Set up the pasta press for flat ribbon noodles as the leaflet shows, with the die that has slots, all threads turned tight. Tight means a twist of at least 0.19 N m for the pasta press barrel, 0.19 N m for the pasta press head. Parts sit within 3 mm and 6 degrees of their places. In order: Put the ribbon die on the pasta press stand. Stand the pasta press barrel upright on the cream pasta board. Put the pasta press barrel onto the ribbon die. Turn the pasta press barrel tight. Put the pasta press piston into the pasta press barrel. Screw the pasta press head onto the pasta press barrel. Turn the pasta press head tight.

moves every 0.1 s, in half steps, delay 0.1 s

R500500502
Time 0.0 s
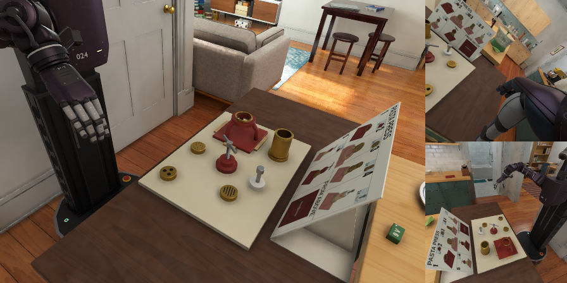C538 R446583361500600500581500441081t513490603i518589604m503590605r489590602l476588586e359545367

R500504502
R500518502e498520500
R500536504e498538500
R500552502e498552500
R502556502e498554500
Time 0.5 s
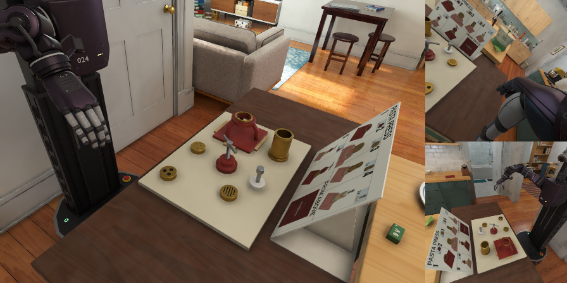C538 R445588361500600500581500441081t513490603i518589604m503590605r489590602l476588586e359548367

R502556502e498554500
R500548504e498550500
R500532504e498542500
hold
R500502502
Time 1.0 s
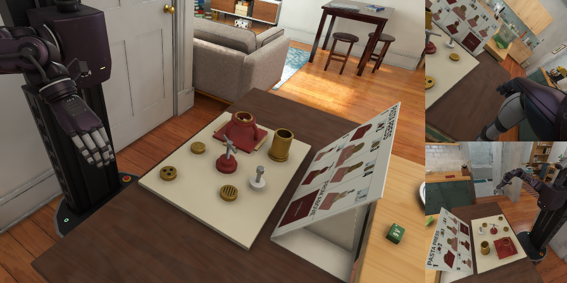C538 R446599361500600500581500441081t513490603i518589604m503590605r489590602l476588586e359560367

hold
hold
hold
B501501501
B505508506
B511518514
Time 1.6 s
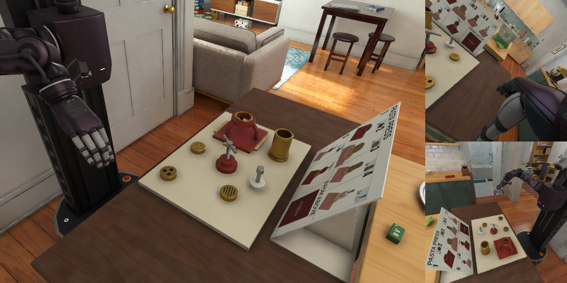C538 R446599361500600500581500441081t513490603i518589604m503590605r489590602l476588586e359561367

B519530522
B525540530
B530549536
B532554540
B533556541
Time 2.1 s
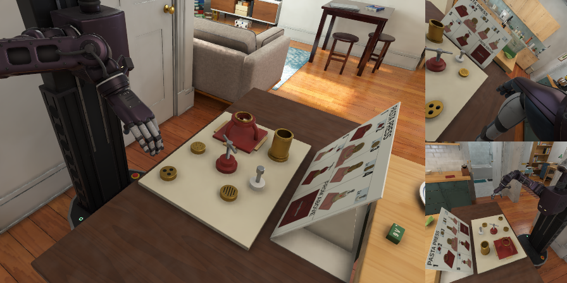C538 R473599374500600500585500448081t513490603i518589604m503590605r489590602l476588586e387561373

B533556542
B531552539
B528545534
B523537528
B516527520
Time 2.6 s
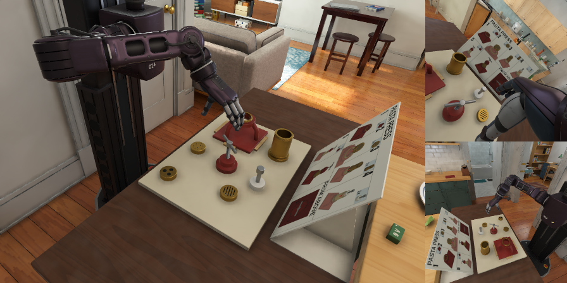C538 R517599401500600500592500460081t513490603i518589604m503590605r489590602l476588586e431561387

B509515511
hold
hold
hold
hold
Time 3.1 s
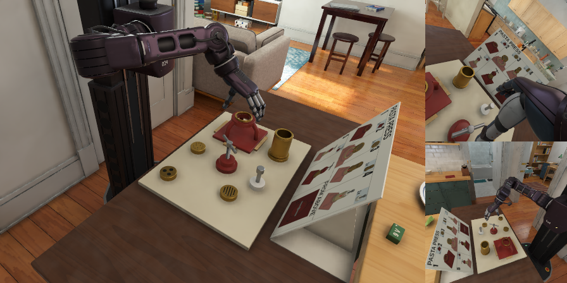C538 R528599409500600500593500464081t513490603i518589604m503590605r489590602l476588586e443561393

hold
hold
hold
hold
hold
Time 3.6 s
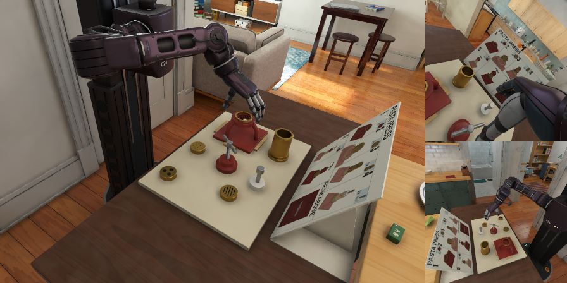C538 R528599409500600500593500464081t513490603i518589604m503590605r489590602l476588586e443561392

Ri501500500r500493501l500499501
Rm501500500r500468497l501483506
Ri502500500m502500500r501447475l505456499
Rr502455458l506448476
Rr501478462l504466460
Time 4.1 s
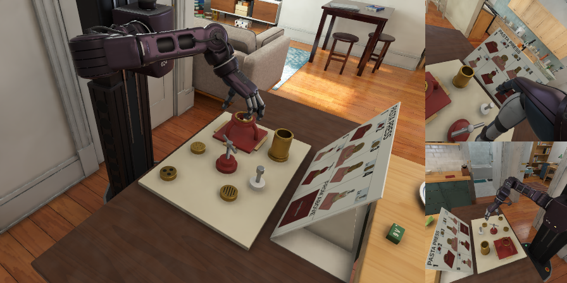C538 R528599409500600500593500464081t513490603i519589604m505590605r491544589l480555590e443561392

Rl501490468
Rl500501485
Rr501500498l501500496
R500502494t500511501i500492501m500488500r500500496l500499498
R496510478500502500500t500512501
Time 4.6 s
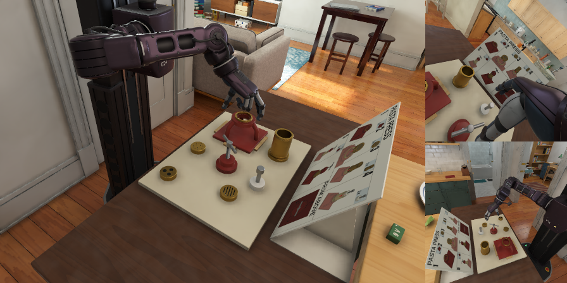C538 R528599409500600500593500464081t513490603i520589604m505589605r492533559l482533551e443561392

R492524448500506500500t500507501l500500499
R488540415500512500500t500503500i500495500m500497500r500500499
R484562395500514500500t500504500i500497500m500498500
R484584395498516500500t500514501i500494501m500494500r500500498l500500498
R486604415498516500500t500505500i500498500m500497500r500500499l501500500
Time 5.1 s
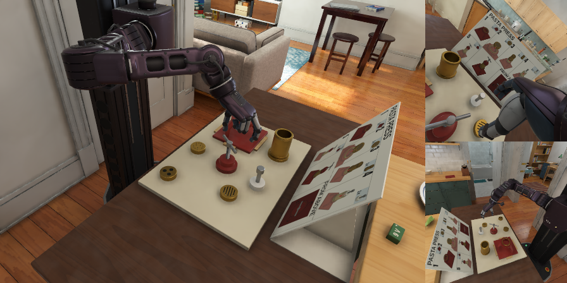C538 R526609391500600501590500457063t513502605i520578605m505577605r491533556l482533550e438567391

R492616440498518500500t500497500i500500499m500501500r500501500l500500501e496530496
R493608466498514500500t500493499i500501499r500500501l500500501e506522498
R497582486498510498500i500501500e510512499
R500548498500506498500m500501500e508508499
R500520504e506504500
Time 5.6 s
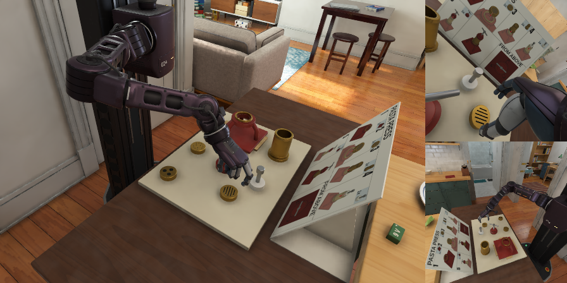C538 R524633380500600500585500447062t513502604i520577605m505577605r491534556l482533550e438574390

R500504504e502502500
Re500502500
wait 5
R500498504
hold
hold
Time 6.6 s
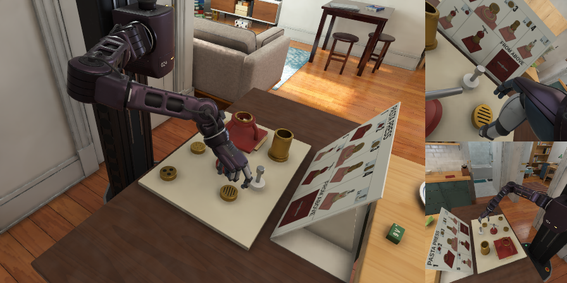C538 R524634380500600500584500446063t513502604i520577605m505577605r491533556l482533550e438574390

hold
R498484502
R498470500
R496474494
R493494488
R495518490
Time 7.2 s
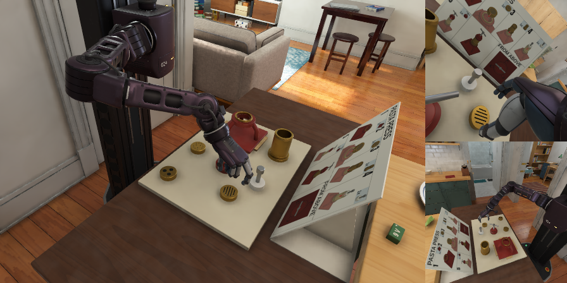C538 R524630380500600500584500446063t513502604i520577605m505577605r491533556l482533550e437574390

R498530496
R500524502
hold
hold
hold
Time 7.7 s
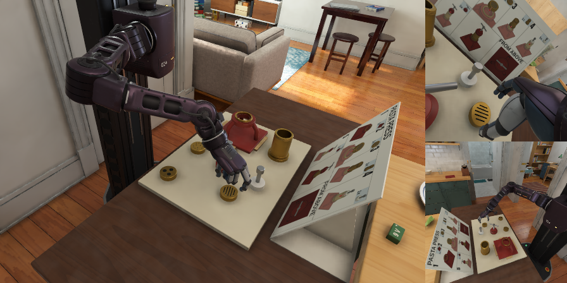C538 R523635378500600500584500446063t513502604i520577605m505577605r491533556l482533550e437575390

R500512502
R500526504t500506500i500495500m500495500
R500542504
R500548504t500506500i500495500m500495500
R500544502t500505500i500495500m500495500
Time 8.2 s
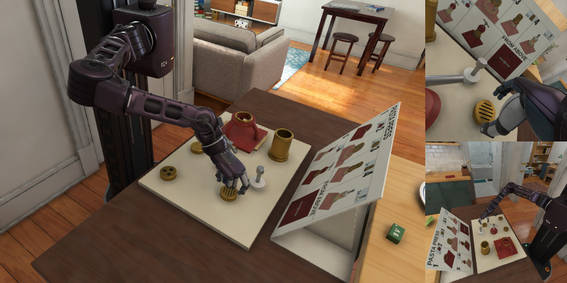C538 R523640378500600500584500446054t513506604i520573605m505573605r491533556l482533550e438576390

R500532502t500505500i500495500m500495500
R498518502t500505500i500495500m500495500
Rt500499500i500495500m500495500
Rt500504500i500498500m500497500
Rt501516498i499492499m500492498r500500498l500500498
Rt502528494i499488498m500488496l501500498
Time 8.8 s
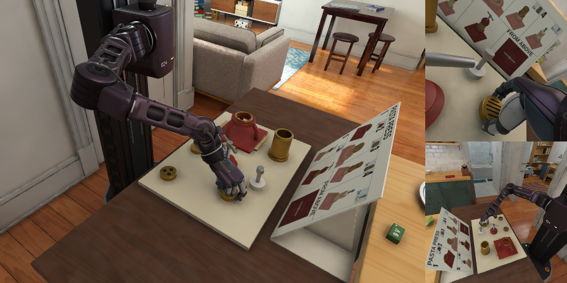C538 R523646378500600500584500446045t513509604i520567605m505567606r491533556l482533550e440578390

Rt503530493i499486498m500486496r500500497
Rt503531492i499484497m500484496l501501498
R500496502r500500498
R500488502i498484497r500500498l500500498
R500472502r500500498l500500498
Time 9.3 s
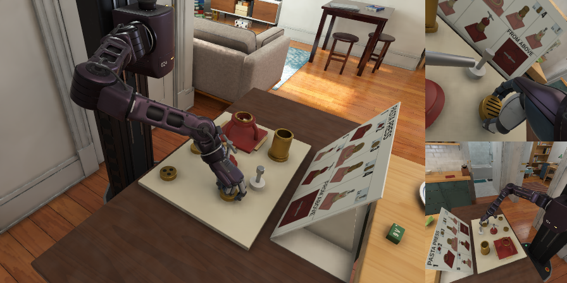C538 R523646378500600500584500446042t513512604i521566605m506567605r492533552l482534547e440578390

R500448504
R503426510r500500498l500501498
R505402516
R506390530
R507386546500498500500t503531491r500501498l500501499
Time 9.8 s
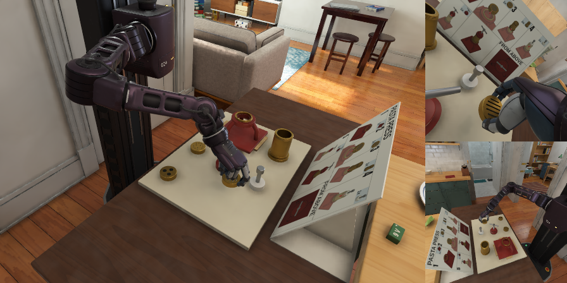C538 R524631380500600500584500446042t513512605i520566605m505566605r492533549l482534544e437575390

R513396569
R519414589e526462504
R524438607e540458505
R525460620e553458508
R526478628500498500500r500501499l500500499e563462511
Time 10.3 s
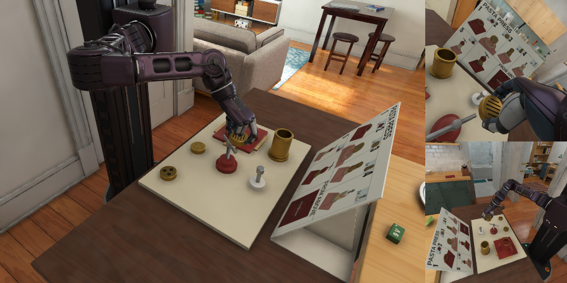C538 R527610399500600500585500447042t513512605i520566605m505566605r492534548l482535543e441567391

R528490632e576450520
R528498634e589434533
R528504634e596428545
R525508626e594432555
R523514615500498500500e591450557
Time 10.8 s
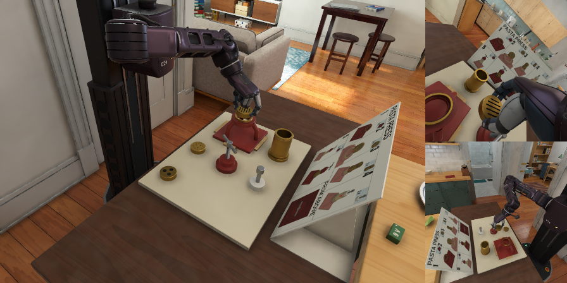C538 R534609430500600500585499448042t513512605i520566605m505566605r492535547l481535542e460554398

R517522595e578466554
R513532571e564480545
R507534546e547490535
R504532526e532502520
R499524512e517508507
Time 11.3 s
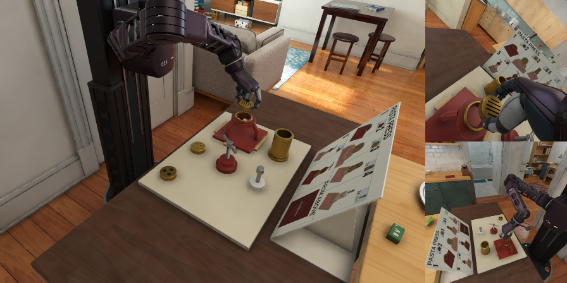C538 R537616448500600499586500448042t513512605i520566605m505566605r492535547l481535542e478546410

R498514506e508508501
R498506502e502504500
hold
hold
hold
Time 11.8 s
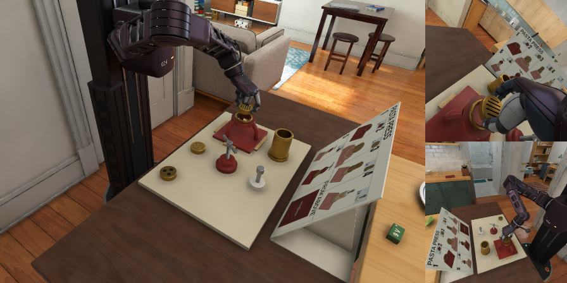C538 R537620449500600500586500448042t513512605i520566605m505566605r492535547l481535542e481547411

R498502504
R498510504
R498518504500502500500
R498522502500504500500
R498518502500512500500
R498512502500520500500
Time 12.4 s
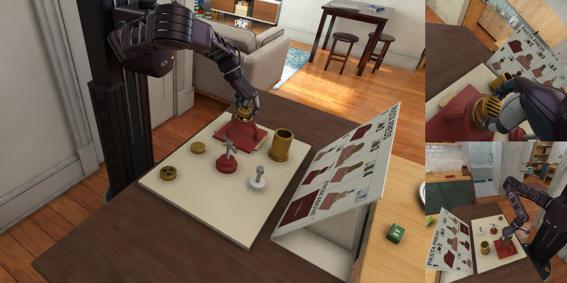C538 R537623449500600500585500447042t513512605i520566605m505566605r492535547l481535542e482549411

R500506504500530500500e524488526
R500504504500534500500e527474538
R500502504498532500500e525468544
R498502502498526500500e521472539
R498502502500516500500
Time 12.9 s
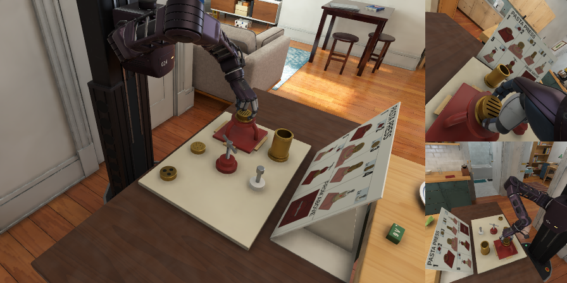C538 R537625449500600500569500428042t513512605i520566605m505566606r492535547l481535542e488546418

hold
hold
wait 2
Rt501516497i499492499m500492498
Rt499500500i500499500m500499500
Rt500498500i500502500m500502500
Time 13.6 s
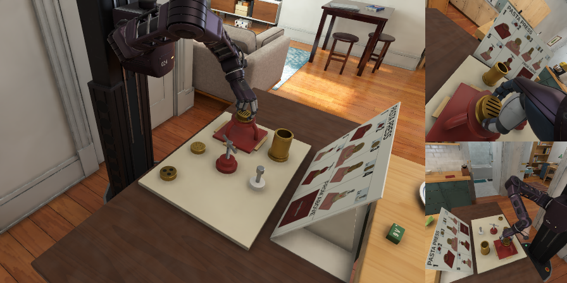C538 R537626449500600500566500425043t513511604i520566605m505566606r492535547l481535542e489545420

Rt500497500i500504500m500504500
Rt500491500i500510500m500510500r500500501l500500501
Rt500492500i500508500m500507500r500499503l501498504
Rt500496500i499503500m500503500r500499506l500499503
Rt500501500l501499505
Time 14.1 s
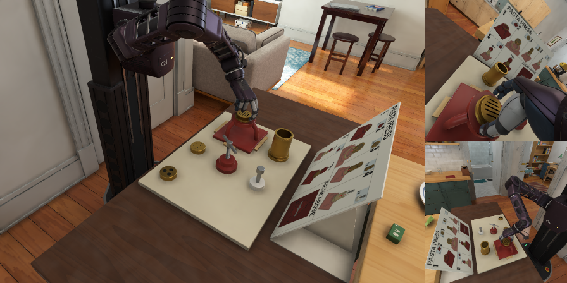C538 R537626449500600500566500425061t513503605i521576605m505575606r492534549l482534545e489544420

hold
Ri500499500r500500502l501499503
R500490502r500500502
R500474502l500500501
R506458498500496500500t500493500i500507500m500507500r500500502l500500501e478474500
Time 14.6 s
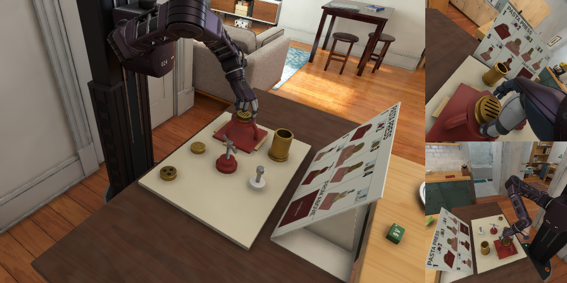C538 R537625449500600500566500425058t513504605i520574605m505575606r492534554l482533549e489544420

R517448487500490500500
R540452467500482500500t500495500
R566466445500476500500
R589480427500472500500
R598486418500472500500e497550464
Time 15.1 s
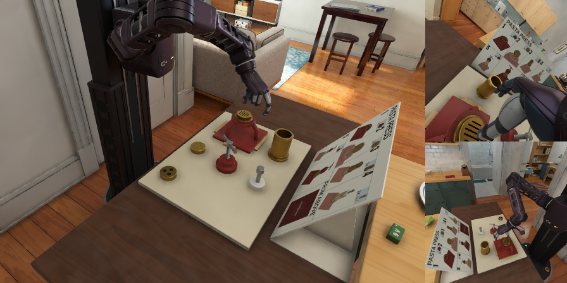C538 R546615441500600500575501434071t513497605i520581606m506581606r492534556l482533550e483541417

R595492423498472498500e505564465
R583502430498474498500e512562475
R560516447498478498500
R534528471500484498500
R513528491500488498500
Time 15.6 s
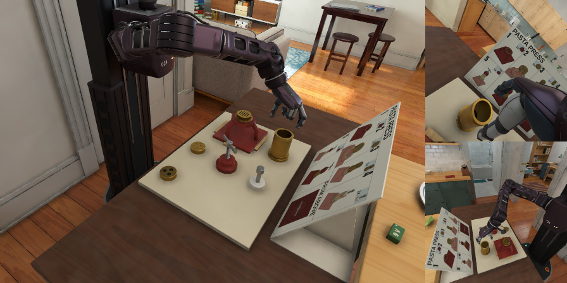C538 R566615425499600500587501451071t513497605i520581606m506581606r492534556l482533550e484553411

hold
R498504502
hold
hold
R498514504
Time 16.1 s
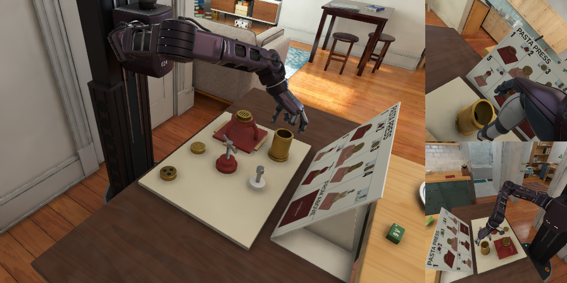C538 R567618424500600500589500454071t513497605i520581606m506581606r492534556l482533550e485556410

R498530504t500504500i500496500m500496500
R498544504
R498546504i500496500m500496500
R498544504t500503500i500496500m500496500
R498534504t500503500i500496500m500496500e508514501
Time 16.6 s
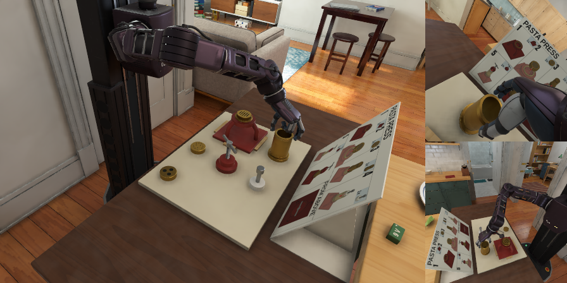C538 R567627424500600500589500454063t513501605i520577606m505577606r492534556l482533550e486560409

R500520504t500503500i500496500m500495500
R500506502t500503500i500496500m500495500
R498500502t500503500i500496500m500495500
Rt500503500i500501500m500500499
Rt500504500i500498500m500497499
Rt500517499i499491500m500490498r500500498l500500498
Rt501529495i499483498m499484496
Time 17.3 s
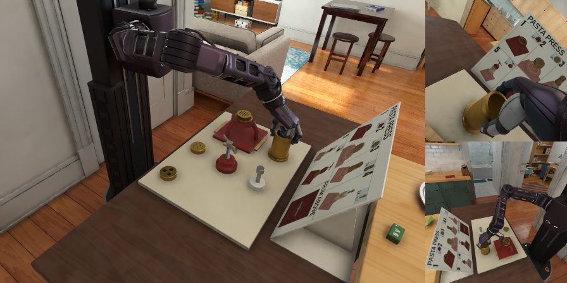C538 R567631425500600500589500454053t513507605i520572606m505573605r492534555l482533550e487562410

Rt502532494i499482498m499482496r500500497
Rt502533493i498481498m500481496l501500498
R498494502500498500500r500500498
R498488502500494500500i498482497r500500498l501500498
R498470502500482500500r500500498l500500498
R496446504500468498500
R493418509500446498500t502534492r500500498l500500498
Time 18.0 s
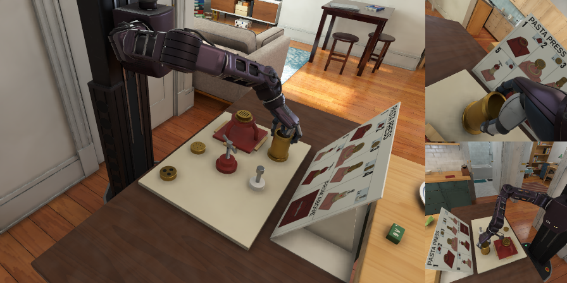C538 R567630425499600500591501458051t513507605i520570605m505571605r492534551l483533546e486562409

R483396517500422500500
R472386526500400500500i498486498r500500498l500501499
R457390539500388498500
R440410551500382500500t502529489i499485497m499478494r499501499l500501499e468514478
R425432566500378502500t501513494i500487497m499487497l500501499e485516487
